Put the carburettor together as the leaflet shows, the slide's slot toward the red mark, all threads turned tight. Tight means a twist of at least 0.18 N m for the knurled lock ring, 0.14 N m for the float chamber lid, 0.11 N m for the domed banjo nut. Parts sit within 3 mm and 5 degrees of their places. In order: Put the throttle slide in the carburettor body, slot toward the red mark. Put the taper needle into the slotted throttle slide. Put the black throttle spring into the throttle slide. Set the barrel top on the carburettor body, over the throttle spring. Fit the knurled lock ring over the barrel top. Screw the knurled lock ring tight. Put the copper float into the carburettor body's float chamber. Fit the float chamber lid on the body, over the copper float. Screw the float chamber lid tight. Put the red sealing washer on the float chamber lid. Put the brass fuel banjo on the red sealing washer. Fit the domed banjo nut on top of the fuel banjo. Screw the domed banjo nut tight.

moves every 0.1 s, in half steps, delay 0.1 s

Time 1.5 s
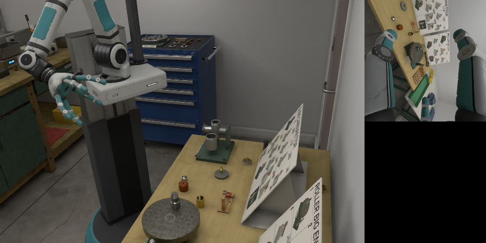C527 R411613513578549461481459411158t500410647i585472647m553573647r447573647l415472647e404514599

hold
B503497500
B510489500
R499500497 B519479500
B528469501
B535461501
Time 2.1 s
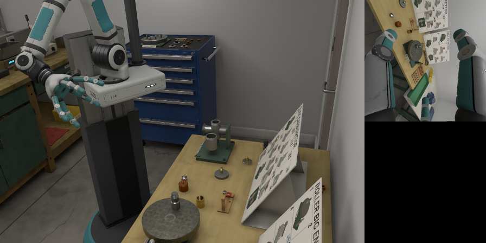C527 R409612509578549461481459411158t500410647i585472647m553573647r447573647l415472647e403514594

B540456501
B542454501
B541455501
B537459501
B531466501
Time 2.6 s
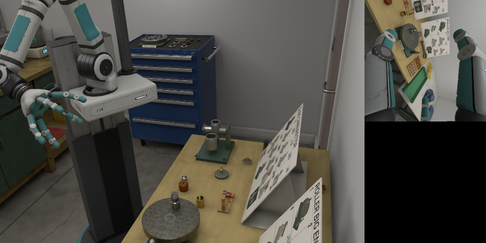C527 R401613474578549462482460410158t500410647i585472647m553573647r447573647l415472647e395514564

B523475500
B514485500
hold
hold
hold
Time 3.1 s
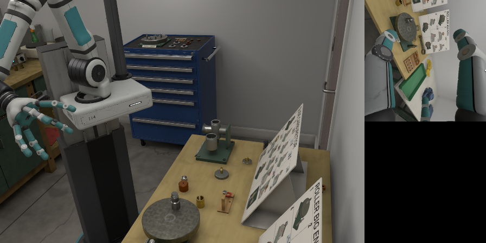C527 R398613461579549462482460410158t500410647i585472647m553573647r447573647l415472647e392514549

hold
hold
hold
hold
hold
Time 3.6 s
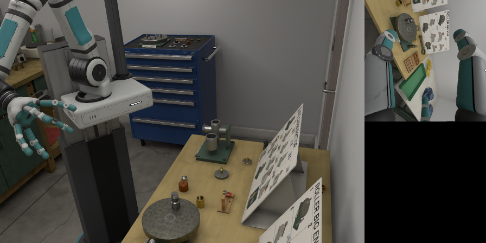C527 R398613462578549462482459410158t500410647i585472647m553573647r447573647l415472647e391514549

hold
R500504500
R500516500e500516500
R500530500e501534503
R501544503e500544500
R499552502e497544494
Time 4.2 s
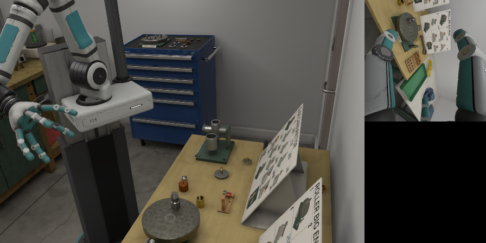C527 R398618462578549462482459410158t500410647i585472647m553573647r447573647l415472647e391518548

R500548500e496544495
R500544500e499542497
R500540500e500540500
R500538500e500540500
R500536500e501540503
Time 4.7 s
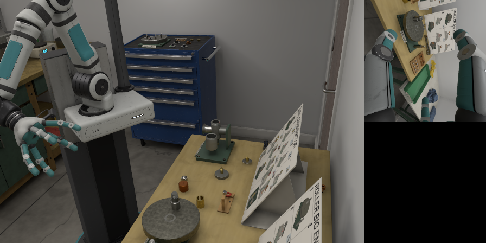C527 R398631462578549462482459410158t500410647i585472647m553573647r447573647l415472647e390529547

R501538503e501540503
R501538503e502540501
R500538500e500540500
R500532500e503540504
R500520500e505532507
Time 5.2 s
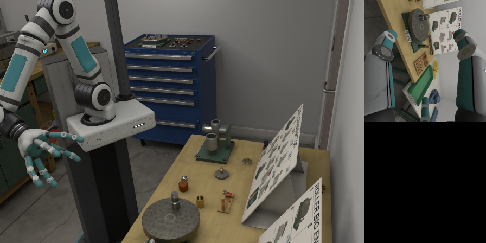C527 R398641462578549462482459410158t500410647i585472647m553573647r447573647l415472647e391540548

hold
hold
hold
hold
hold
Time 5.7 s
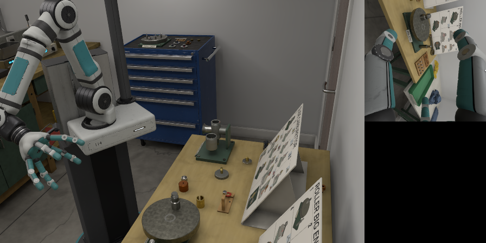C527 R398643462578549462482459410158t500410647i585472647m553573647r447573647l415472647e391544549

R518510505503494506500t500503500i497501500m498498500r502498500l503501500
R539522507506484514500t500506500i494502500m496495500r504495500l506502500
R564536511508474524500t500509500i491503500m495492500r505492500l509503500
R580548515508466533500t500510500i490503500m494492500r506492500l510503500
R591554520504458540500t500509500i490503500m494491500r506491500l510503500
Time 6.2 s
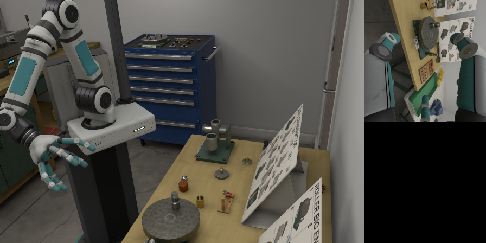C527 R408649464576561475500462407148t500418647i577475647m548566647r452566647l423475647e393544548

R592554523501454546500t500507500i490503500m494491500r506491500l510503500
R590548522494452546500t500505500i490503500m494491500r506491500l510503500
R587540518488452545500t500505500i490504500m494491500r506491500l510504500
R587532514481452542500t500506500i490504500m493491500r507491500l510504500
R589522510474452536500t500508500i490504500m493491500r507491500l510504500
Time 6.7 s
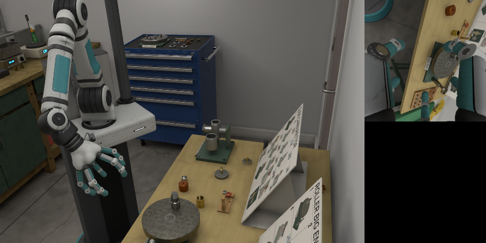C527 R432663470549587499553469421119t500429647i562480647m539553647r461553647l438480647e401544549

R595514509470450532500t500508500i489503500m493491500r507491500l511503500
R599506509466450527500t500509500i489503500m493491500r507491500l511503500
R607496511462450521500t500509500i489503500m493491500r507491500l511503500
R613490516460450515500t500509500i489504500m493491500r507491500l511504500
R619484523461452509500t500509500i489504500m493490500r507490500l511504500
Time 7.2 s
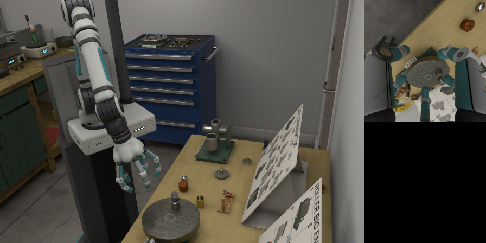C527 R458665472527596487589471464088t500442647i547485647m529540647r471540647l453485647e407543552

R618480530466454505500t500509500i488504500m493490500r507490500l512504500
R617482536474456502500t500510500i488504500m493490500r507490500l512504500
R616492538484458505500t500511500i494502500m496495500r504495500l506502500
R611516533501462516500t500511499i494502499m496495499r504495499l506502499
R599542527515468528500t500511499i496501499l504501499
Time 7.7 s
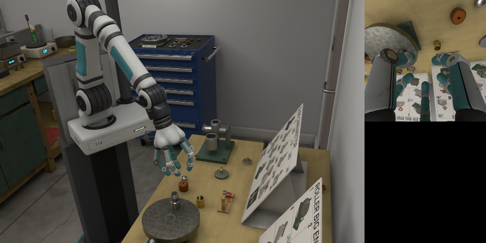C527 R490662480528593476596474510057t500458647i532490647m520527647r480527647l468490647e412543553

R564560511526480536500t500508500
R529564497532492539500t500507498i489503496m493491496r507491496l511503496
R505546494524498528500t500500501i499500500m500499500r500499500l501500500
R498524499513500514500t500502500
R495506502t500504499i496502499m498496499r502496499l504502499
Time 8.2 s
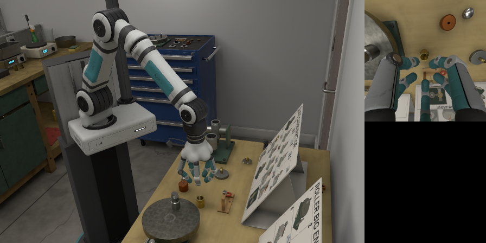C527 R502677482501600499598499520041t500467646i525492645m516522645r484522645l475492645e436554536

R496500500502502501500t500515494i482506491m489485491r511485491l518506491
Rt500501501i502499501m501502501r499502501l498499501
R497498501500500500500t500497502
R497498501i512496505l488496505
hold
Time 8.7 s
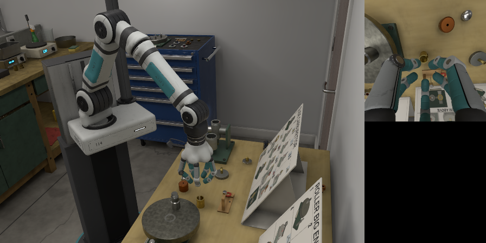C527 R502677482500600500598500519035t500472646i523492645m514520645r486520645l477492645e437555535

hold
R496496500
hold
hold
hold
R497512501500492500500
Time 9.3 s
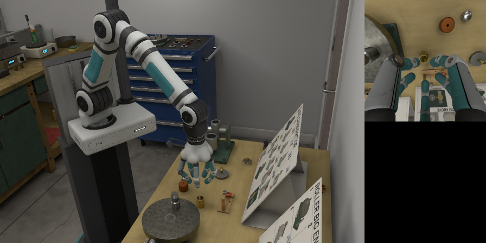C527 R502677482500600500598500520044t500470646i528491646m517524647r483524647l472491646e437555535

R498526499500484500500
R499536497500480500500
R500540496500478500500
R500542496500476500500
R499542497500476500500
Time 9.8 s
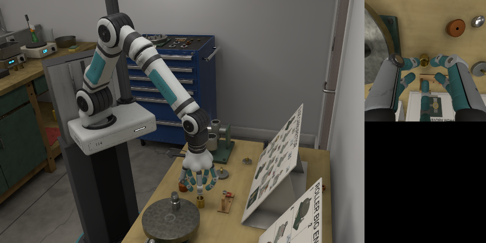C527 R502685482499600500594500535044t500470646i528491646m517524647r483524647l472491646e440558532

R499540497499482497500
R496538498499490497500
R496534500500496500500
R497530501
R499516502
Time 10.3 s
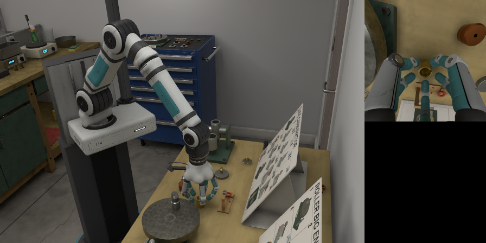C527 R502695481500600500589500546044t500470646i528491646m517524647r483524647l472491646e445562528

R497504501
hold
hold
Rt500501500i499501500m499499500r501499500l501501500
Rt500505500i496502500m497496500r503496500l504502500
Rt500508500i492503500m495493500r505493500l508503500
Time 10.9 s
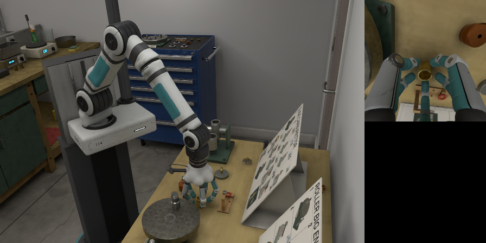C527 R502698481500600500589500546043t500471646i528491646m517524647r483524647l472491646e446563527

Rt500511500i490503500m494491500r506491500l510503500
Rt500502499i497501499m498497499r502497499l503501499
Rt500505497i493502496m495493496r505493496l507502496
R497494501t500507496i491503495m494492494r506491494l510503494
R497478501t500507497m494493496l509503496
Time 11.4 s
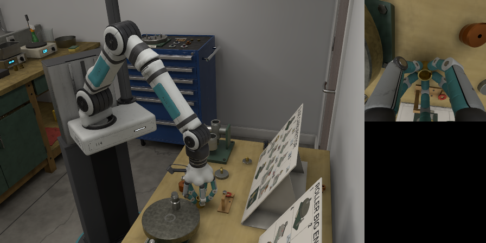C527 R502698481500600500589500546026t500479645i520494645m512516646r488517646l480493645e446563527

R498460504500502500500
R502448522500514500500t500504498i495501498m496495498r504494497l506502498
R508442545500530500500t500505498i494501497m496495497l507502497
R517446572500550500500i493502496m495494496r505493496l508503496
R520452592500566500500t500507497i492503496m494493495r506491495l510503495
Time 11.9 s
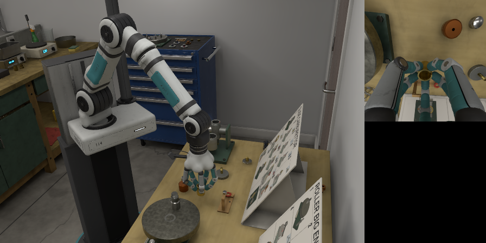C527 R503688486500600500593500536025t500479646i519494645m512516646r488517646l480493646e442558533

R522454601500574500500i491503496
R521454603501576498500
R522454604501576498500i491502496m495493496
R522454604502576501500
R522454604502576501500
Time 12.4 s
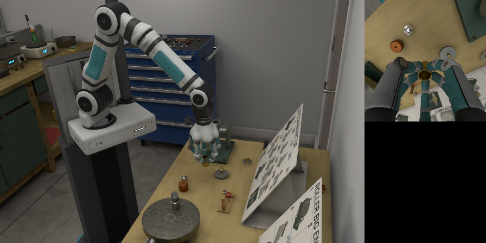C527 R510674515500600499593500464024t500479646i519494645m512516645r488516646l480493646e436551547

R523454602501576498500
R522454604501576498500
R522452604503576499500
R525452603503576499500
R523456602502574501500
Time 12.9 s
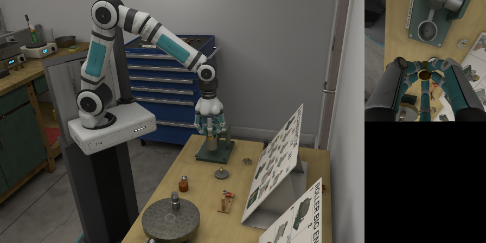C527 R517663543500600500548500412024t500479646i519494645m512516645r488516646l480493646e431547558

R522464601500568500500
R521472599501560498500
R520490592501542498500
R517510581502524501500
R513518561502512501500
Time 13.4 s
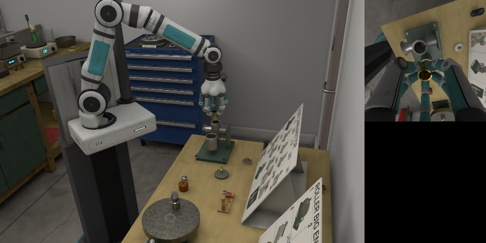C527 R523657569500600499499499400024t500479646i519494645m512516645r488516646l480493646e432547565

R508516540r505491495
R502508522
hold
hold
hold
